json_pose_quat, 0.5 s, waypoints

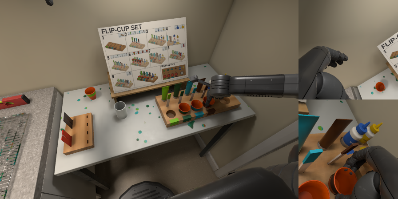R 402 -446 75, -1 -2 -100, 63 -77 1, 45, tips 15 14 124, 24 74 125, 7 74 125, -10 42 56, -22 42 50. L 582 91 513, 0 0 -100, -100 0 0, 96, tips 15 12 123, 21 -106 124, 4 -106 125, -13 -107 122, -28 -104 102. Base. Head -17 50. Camera 70 -25 617, 61 -19 -77, -29 -96 0
{"right": {"position": [0.402, -0.446, 0.075], "rotation": [0.007, 0.942, 0.336, -0.010], "gripper": 0.045, "thumb": [0.015, 0.014, 0.124], "index": [0.024, 0.074, 0.125], "middle": [0.007, 0.074, 0.125], "ring": [-0.010, 0.042, 0.056], "little": [-0.022, 0.042, 0.050]}, "left": {"position": [0.582, 0.091, 0.513], "rotation": [0.000, 0.707, -0.707, -0.001], "gripper": 0.096, "thumb": [0.015, 0.012, 0.123], "index": [0.021, -0.106, 0.124], "middle": [0.004, -0.106, 0.125], "ring": [-0.013, -0.107, 0.122], "little": [-0.028, -0.104, 0.102]}, "base": [0.000, 0.000, 0.000], "head": [-0.298, 0.872]}

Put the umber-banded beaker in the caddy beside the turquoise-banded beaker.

{"right": {"position": [0.402, -0.446, 0.069], "gripper": 0.047, "thumb": [0.015, 0.013, 0.124], "index": [0.024, 0.075, 0.125], "middle": [0.007, 0.075, 0.125], "ring": [-0.010, 0.041, 0.057]}, "left": {"position": [0.582, 0.092, 0.513]}, "head": [-0.297, 0.870]}
